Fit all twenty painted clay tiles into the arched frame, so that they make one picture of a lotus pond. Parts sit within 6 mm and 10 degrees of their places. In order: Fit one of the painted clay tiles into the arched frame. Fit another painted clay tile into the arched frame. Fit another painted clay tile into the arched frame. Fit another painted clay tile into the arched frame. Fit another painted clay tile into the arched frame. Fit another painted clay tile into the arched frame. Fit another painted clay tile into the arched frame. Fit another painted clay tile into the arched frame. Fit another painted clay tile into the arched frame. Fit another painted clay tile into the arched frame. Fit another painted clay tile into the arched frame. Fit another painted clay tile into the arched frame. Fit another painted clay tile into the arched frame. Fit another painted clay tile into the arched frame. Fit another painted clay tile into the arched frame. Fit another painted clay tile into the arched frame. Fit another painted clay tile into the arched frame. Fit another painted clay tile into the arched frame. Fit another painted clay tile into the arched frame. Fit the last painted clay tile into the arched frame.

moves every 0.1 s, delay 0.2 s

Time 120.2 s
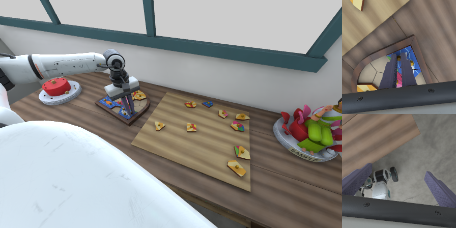C547 R611581228500600500549500413128e610514153 L451617360500600500423500436010e392538315 E536547

L500500500500500500514
hold
hold
hold
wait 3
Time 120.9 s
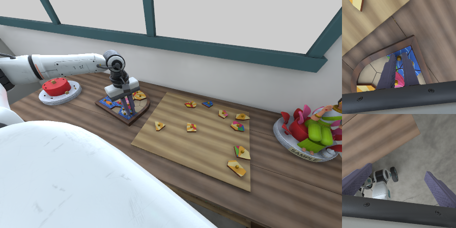C547 R611581228500600500549500413128e610514153 L451618360500600500423500436024e392538315 E536547

hold
L500493500
L501486499
L505484498
L510486495
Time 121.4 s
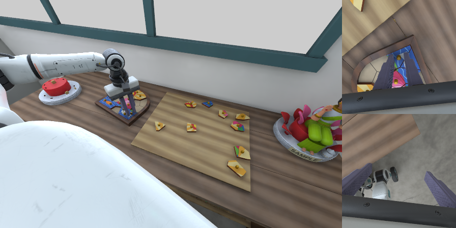C547 R611581228500600500549500413128e610514153 L451617360500600500423500436024e392538315 E536547

L521489491
L530492488
Re500500500 L539496484e519497518
L545498481
